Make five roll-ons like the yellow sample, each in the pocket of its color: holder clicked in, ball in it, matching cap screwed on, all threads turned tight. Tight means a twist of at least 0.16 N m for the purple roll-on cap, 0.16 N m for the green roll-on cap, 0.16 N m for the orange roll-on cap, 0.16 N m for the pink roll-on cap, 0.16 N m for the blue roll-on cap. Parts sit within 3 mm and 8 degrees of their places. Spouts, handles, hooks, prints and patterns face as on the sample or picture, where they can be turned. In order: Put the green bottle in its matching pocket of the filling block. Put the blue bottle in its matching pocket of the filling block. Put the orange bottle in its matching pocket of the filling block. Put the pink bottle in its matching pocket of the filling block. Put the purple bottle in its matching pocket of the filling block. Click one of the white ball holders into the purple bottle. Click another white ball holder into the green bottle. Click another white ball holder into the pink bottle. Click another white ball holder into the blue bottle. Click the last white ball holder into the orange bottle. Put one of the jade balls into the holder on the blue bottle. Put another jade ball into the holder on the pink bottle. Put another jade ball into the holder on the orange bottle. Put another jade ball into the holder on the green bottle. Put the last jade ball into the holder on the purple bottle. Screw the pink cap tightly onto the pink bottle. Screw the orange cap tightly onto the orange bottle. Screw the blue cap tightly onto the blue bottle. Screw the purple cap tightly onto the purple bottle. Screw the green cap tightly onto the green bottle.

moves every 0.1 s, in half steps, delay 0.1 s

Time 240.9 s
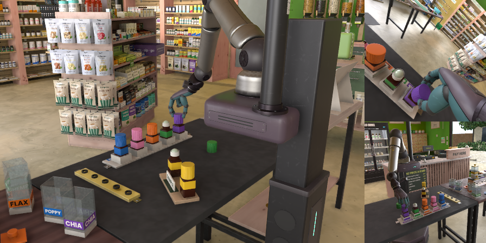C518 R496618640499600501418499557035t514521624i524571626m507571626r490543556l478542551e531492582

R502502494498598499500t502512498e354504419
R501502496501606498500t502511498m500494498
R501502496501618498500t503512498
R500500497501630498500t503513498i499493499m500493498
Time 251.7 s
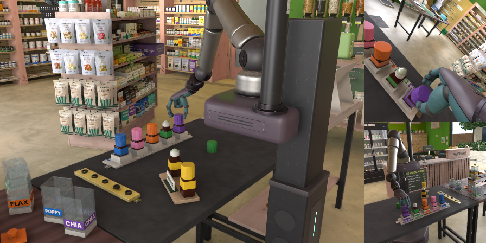C518 R495619640499600502406498533049t515515624i524579625m506579625r490540566l479539560e535494584

R511502493498356496500
R509500495500356497500
R507500495500354497500
R505500497498354499500
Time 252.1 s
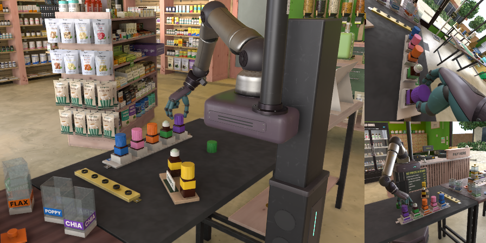C518 R496619639499600501410500456049t515515624i524579625m506579625r490540566l479539560e530507589

R505498497498380499500
R504498495498424499500
hold
R501498496500486500500
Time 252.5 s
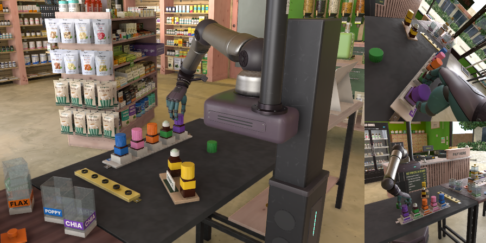C518 R496619639500600500452500412049t515515624i524579625m506579625r490540566l479539560e525523591

hold
hold
hold
R500500497500502500500t500512500i500488500m500489500
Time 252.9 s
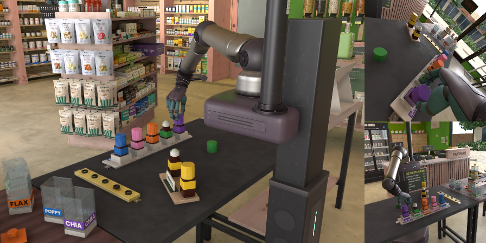C518 R496619639500600500455500411049t515515624i524579625m506579625r490540566l479539560e524524591

R500500497500504500500
R501500498500510500500t500511500i500489500m500489500
R501498498500522500500t500506498i499499499m500501499
R501500498500558500500t502522494i498493498m500496498r500500498l500500498
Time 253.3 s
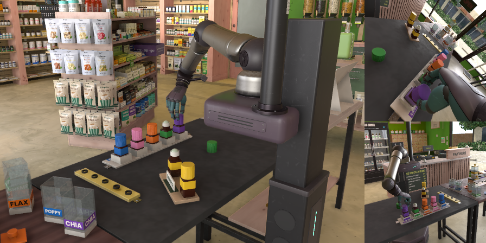C518 R496619639500600500453500412036t515519625i524571626m506571625r490540566l479539560e525524591

R500500497500596500500t504535488i498486496m499489495r500500497l500500497
R500498497500624500500t505535487i498482495m499485494e528400484
R500498497499636502500t505536487i498479494m499482494r500500497l501500497
R501498498499640502500i497478494m500482494r500500497
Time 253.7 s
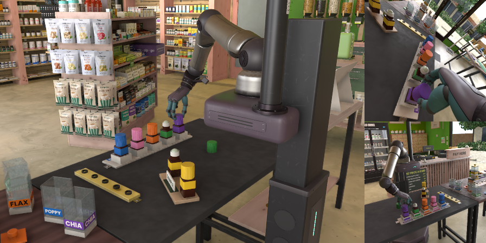C518 R496620639500600500415500447034t515524624i524573625m505572624r490540563l479539557e527514590

R501498498500642500500l501501498
R501498498500642500500i497480494r500500497l500500498e519414467
R503498497502640501500
R504498495500622500500t505537486r499501497l500500498e534444481
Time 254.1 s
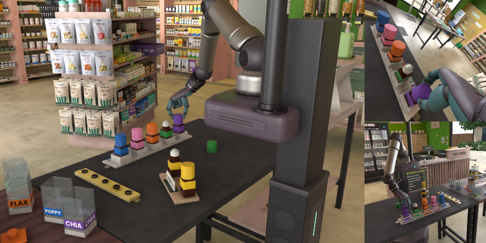C518 R495620639500600500403500523034t515522624i524571625m506571625r491540560l479539554e530499586

R505500494498602499500e506462479
R504500493498586499500e449476464
R502500494498584499500r500501499l500501499e388490442
R501500496501590498500
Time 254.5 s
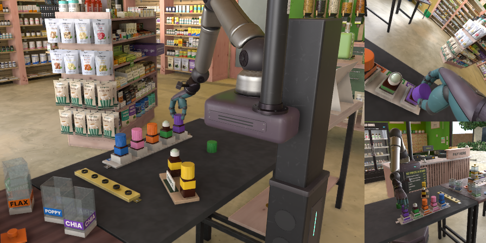C518 R496620639500600499427500569034t515523624i524571625m506571625r490541558l479540552e531491582

R501500498501600498500
R500498500501612498500m500484494r500501499l500501499
R500498500501624498500
R498498499501634498500
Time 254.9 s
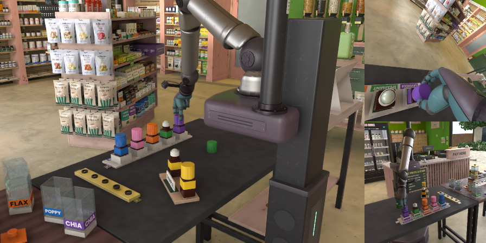C518 R497620639500600499473501596034t515522624i524571625m506571624r490542557l478541552e508493568

R497498497501640498500e373594396
R494498498501642498500
R493500499503640497500e440600466
R494500498503626497500
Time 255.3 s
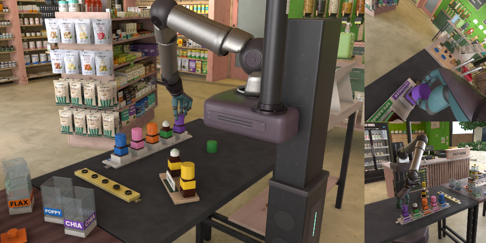C518 R497620639499600499556501583034t516522624i524571625m507571624r490542556l478541551e487505552

R495498496501604498500
R498498496500586497500
R500498497498576499500t504537486m499485495r499501499
R501498498498572499500t504529491i498485496m499489497
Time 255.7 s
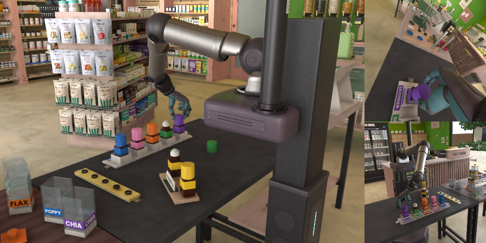C518 R496620639500600501593500538034t514522624i524571625m507571624r490542556l478541551e483517552

R501498498499572502500t505531490i498484496m499487496
R501498498499572502500t507535487i497482495m499484494
R503498497499572502500t509537486i497480495m499482494
R503498497499556502500i497481494
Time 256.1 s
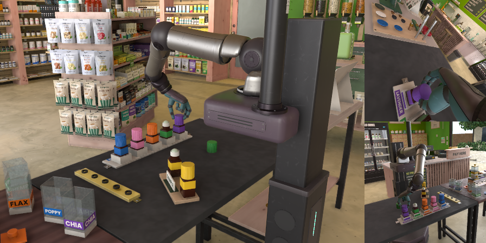C518 R496620639500600500600500499034t511523624i524571625m506572625r489543556l478541551e486524560

Rt512537486m499482493
R501498498500496500500t515537486m499481493
hold
hold
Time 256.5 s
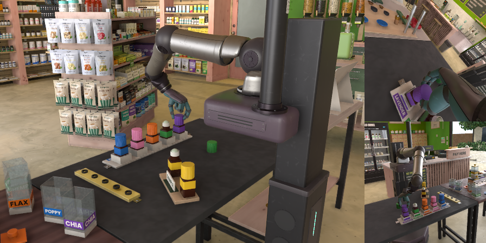C518 R496620639500600500598500483033t508523624i525569625m507573625r489543556l478541551e490527565

Rt515537486i496483495
hold
R501498498502498501500t512531490i497486496m499484495
R503498497502488501500t504512498i499494499m499494499
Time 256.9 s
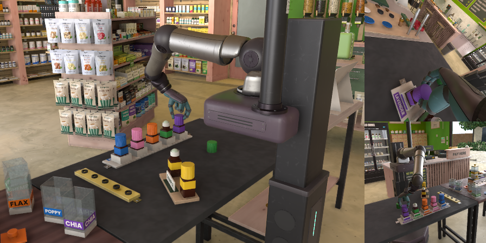C518 R496620639501600500599500489033t512523624i524570625m507573625r489543556l478541551e489527564

R504498495499474502500t498499500i501501500m500501500
R505496497499444502500t498497500i501503500m500503500
R504492498500414500500t498496500i500504500m501505500
R503490497500392500500t501488499i499512500m500512500r500499502l500499501
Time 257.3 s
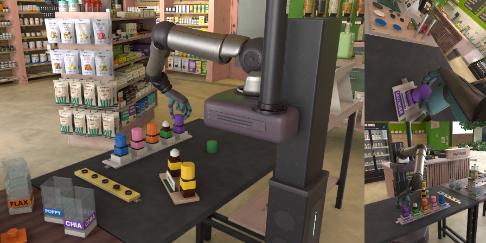C518 R497620639499600500600501508039t511520624i525572625m507575625r489543556l478541551e487524561

R503488497501382498500t503490500i499510500m500508500r500498506l501498505
R503488497501378498500t504494500i499506500m499503500r500499504l500499504
R501488498501376498500t502500500r500499507l501499503
R501488498503376500500t501502500l500500502
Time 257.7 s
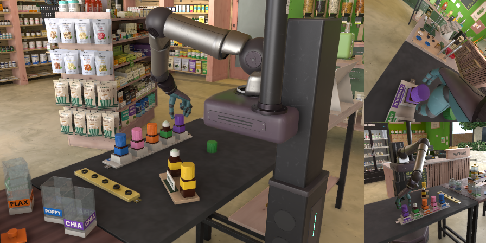C518 R497618639499600500575500566057t514510624i524582625m506583626r490541560l478540555e483512551

R503488497503376500500t501502500r500499505
R503488497502376501500l500500502
R504486495500378500500
R518470481502386501500l501500502
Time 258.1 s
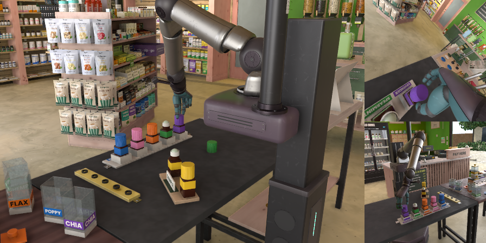C518 R497617639500600500525500597055t515512624i524582625m506582626r490540565l478540557e491499554

R534452461502398501500e658402569
R558454439503404503500e657412554
R574472419502408501500l500500501
R586504408500408503500
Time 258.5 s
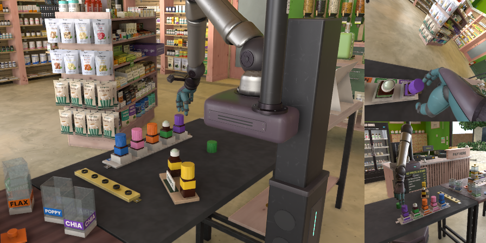C518 R502612635501600500466500594055t515512624i524582625m506582626r490540566l479540559e514484566

R588530402499408502500
R591548401499408502500
R589560400497408500500
R590566403497408500500
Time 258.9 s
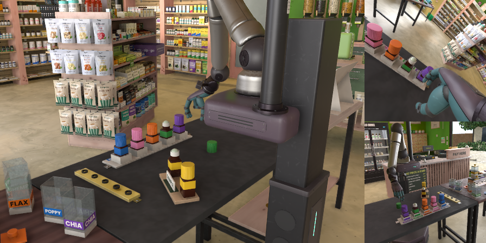C518 R517616618500600502420499560055t515512624i524582625m506582626r490540566l478540559e531481574

R589572407497408500500
R575572421497408500500
R559568440497410500500
R539548462497434500500
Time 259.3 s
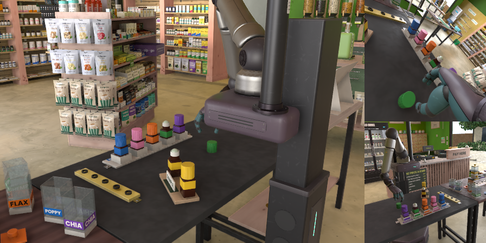C518 R529627605500600501401499513055t515512624i524582625m506582626r490540566l478540559e539490583

R522526479498462499500
R510510490
hold
R503500497500498500500
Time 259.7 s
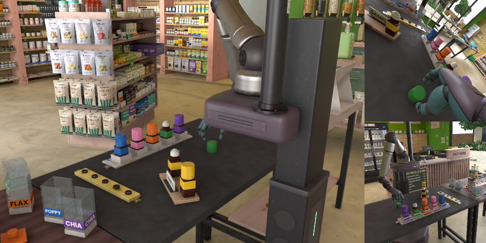C518 R533631601500600500400500490055t515512624i524582625m506582626r490540566l478540559e539497588

hold
hold
R500520497t500505500i500495500m500495500
R498538496t500502500i500499500m500499500
R497542495t500506500i500497500m500497499r500500499l501500499
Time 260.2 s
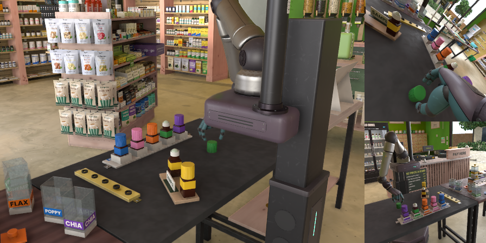C518 R533632601500600500401500490054t515512624i524582625m506582626r490540566l478540559e539498588

R498532496i500495500m500495500r501500500l501500500
Rt500504500i500495500
Rt500504500i500495500m500495500
Ri500496500m500496500
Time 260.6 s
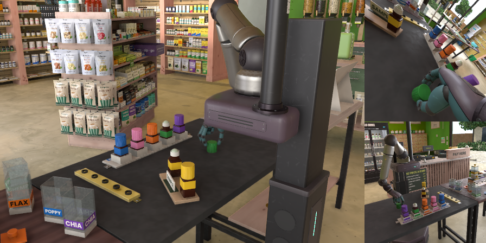C518 R532638601500600500401500490042t515518624i524575625m506575625r490540566l479539559e539503590

R500500500t500502500i500499500m500498500r499500500
Rt500506499i499498500m500497499r499500498l500500499
Rt501511498i499496499m500495498r500500497l500500497
R498494499500496500500r500500497
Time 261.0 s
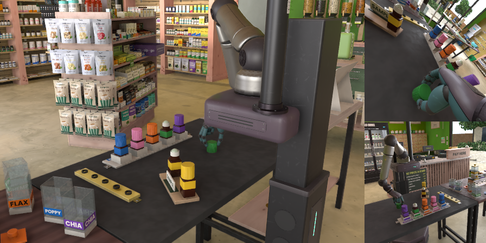C518 R532638601500600500401500490037t515521624i523573625m506573625r490540565l479540559e539503590

R489474504500470500500t500511498i500494499m500493498r500500497
R474448510500440500500r500500497l501501498
R449428521500412500500l501501498
R429418530501394498500m500494499r500500497l501501498
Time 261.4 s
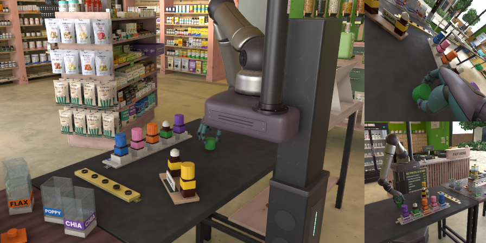C518 R531635602499600500403499477036t515521624i524571625m506572625r490540562l479540556e536502589

R413416537500386497500i499496499l500500498
R407418541500382497500t501511498r500501497l500500498
R401422543500382497500
R399426544500382497500l500501498
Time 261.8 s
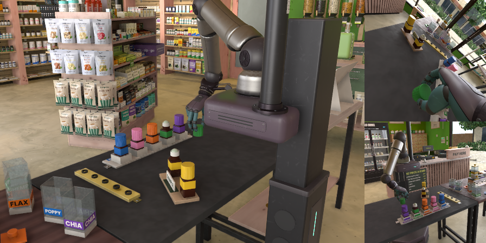C518 R516621608499600500440500420036t515521624i523572625m506572625r490540558l479541553e522498582

R396430545501382498500r500501498
R395436546501382498500e413552465
R392448546500382500500e405574461
R392464546498382499500r499502499e400598455
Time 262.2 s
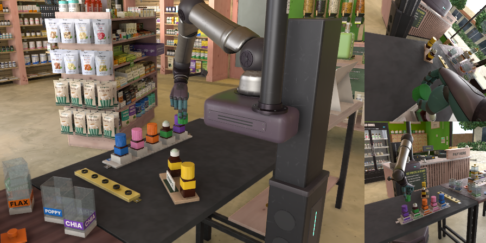C518 R499610616499600501502501400036t515521624i523572625m506572625r490541556l478541551e510502576

R404492538500380497500e404608450
R425514529501386498500e413602445
R452520515500416500500e440574456
Re467542473
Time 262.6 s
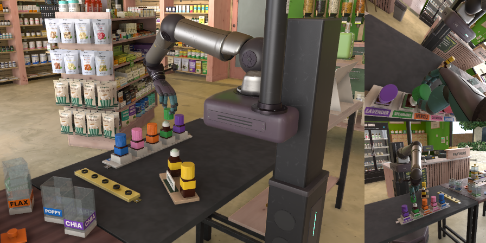C518 R484608622500600500562500421036t515521624i523572625m506572625r490543556l478542551e494518568

hold
hold
hold
hold
R503500500
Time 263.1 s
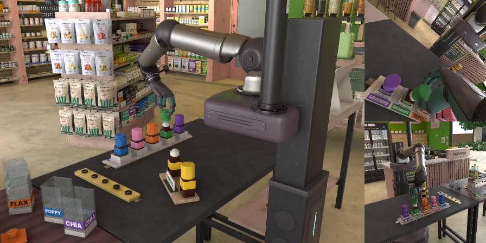C518 R482609623500600500572500430036t515521624i523572625m506572625r490543556l478542551e490523565

hold
R504500501
R506500499
R506500499
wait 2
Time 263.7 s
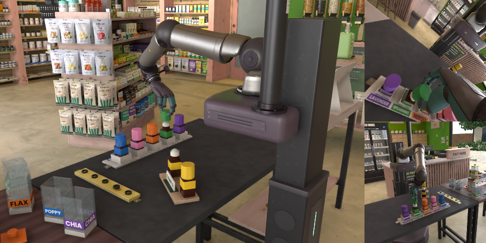C518 R483610623500600500572500430036t515521624i523572625m506572625r490543556l478542551e490523565

R501516498
R501530498
R501544498
R503544500
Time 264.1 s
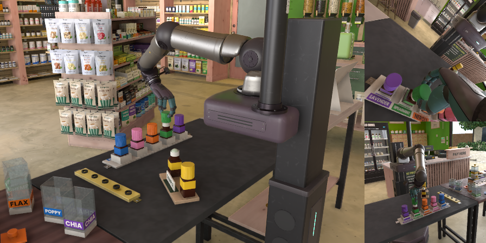C518 R483613623500600500572500430036t515521624i523572625m506572625r490543556l478542551e490524565

R502536501e499538504
R503526500e497530497
R501514498
hold
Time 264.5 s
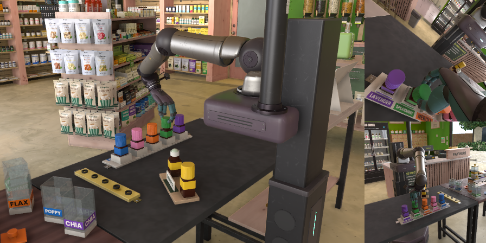C518 R483618623500600500572500430036t515521624i523572625m506572625r490543556l478542551e490529566

R501502498
hold
hold
R501502498500544500500t501516496i500493499m500491497
R503500500500588500500t501518496
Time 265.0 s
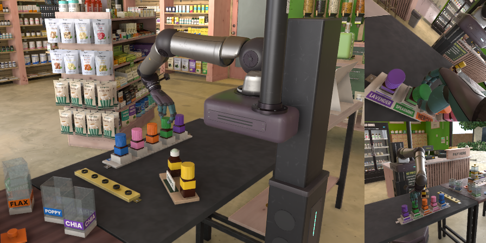C518 R483619623500600500572500430036t515521624i523571625m506572625r490543556l478542551e490530566

R506500499500622500500t501518496i499492499m500490497
R506500499500636500500
R504500498499642502500
R503500497499644502500
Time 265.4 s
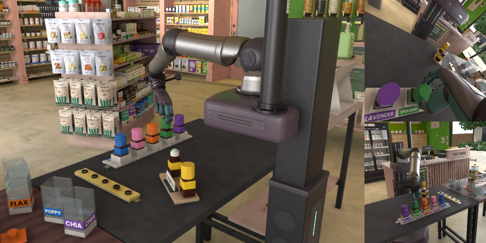C518 R483619623500600501534501406035t514522624i524571625m506572625r490543556l478542551e496530573

R501500498499644502500
R501500498499646502500e520420498
R501500498499646502500
R501500498499644502500
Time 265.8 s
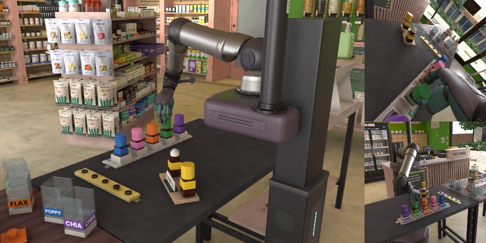C518 R483619623500600500449500414035t515522624i524571625m506572625r490543556l478542551e500520575

R503500497500644500500
R503500497500642500500
R503502497500642500500
R503502497500642500500
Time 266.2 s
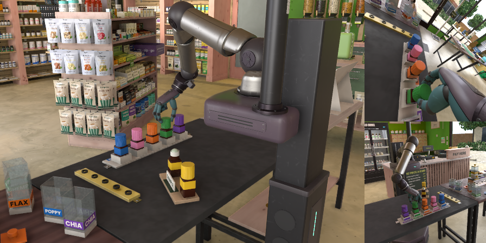C518 R482619623500600500403500477035t515522624i524571625m506572625r490543556l478542551e501506570

R503502497500642500500
R503502497500642500500e462458423
R504502498500642500500
R504502498501642498500
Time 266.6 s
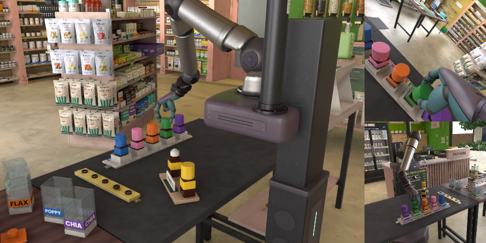C518 R482619623499600500416500553035t515522624i524571625m506572625r490543556l478542551e497496560

R504502498501642498500
R503502497500642500500t503518496m499490497
R500502497500642500500
R500502497500642500500e450546441
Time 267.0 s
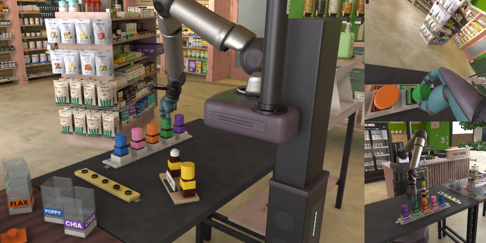C518 R482619623500600500469500595035t515522624i524571625m506572625r490543556l478542551e489495546

R498502499500642500500
R500502500501642498500
R500502500501642498500
R498502499498640499500t500517496
